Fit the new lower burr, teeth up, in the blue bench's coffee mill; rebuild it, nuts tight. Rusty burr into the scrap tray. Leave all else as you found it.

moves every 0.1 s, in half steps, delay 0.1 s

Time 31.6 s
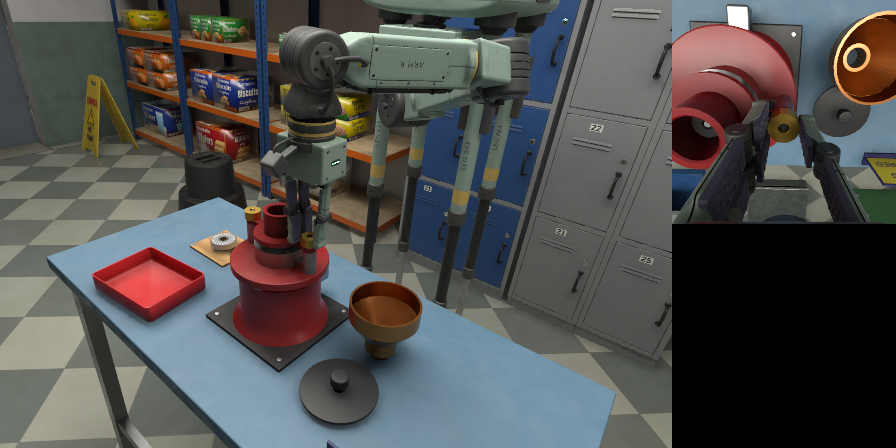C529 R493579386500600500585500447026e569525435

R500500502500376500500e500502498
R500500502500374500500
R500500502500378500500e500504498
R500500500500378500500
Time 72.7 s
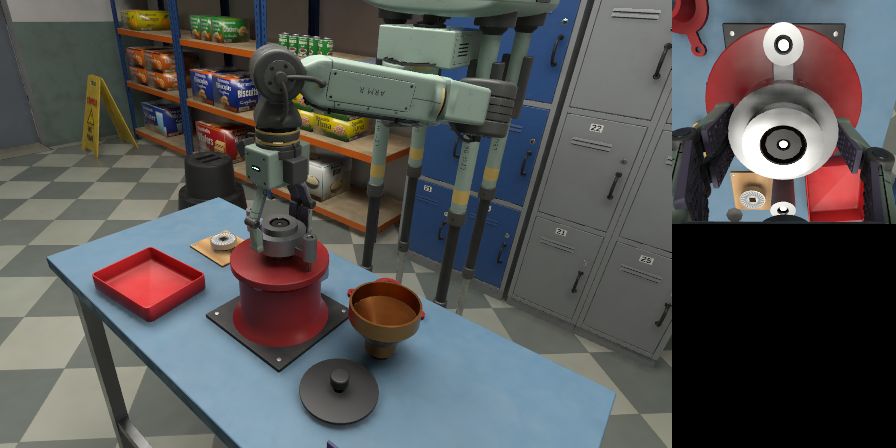C529 R481584397500600500436500424083e564539429

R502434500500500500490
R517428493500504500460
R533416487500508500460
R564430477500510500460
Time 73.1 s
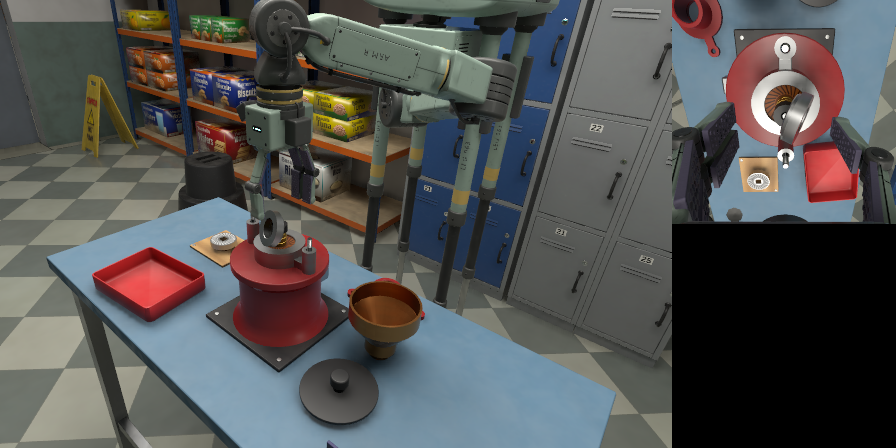C529 R483569396500600500434500425079e562532431

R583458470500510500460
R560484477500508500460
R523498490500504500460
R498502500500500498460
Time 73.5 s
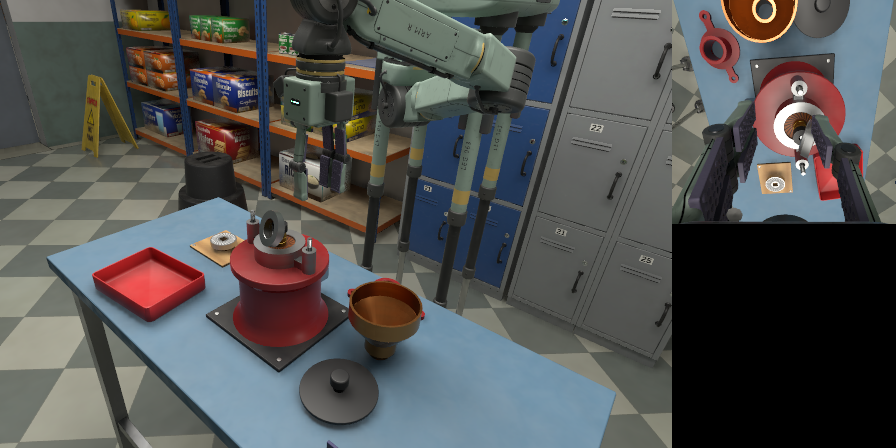C529 R495561392499600500429500429045e570529434

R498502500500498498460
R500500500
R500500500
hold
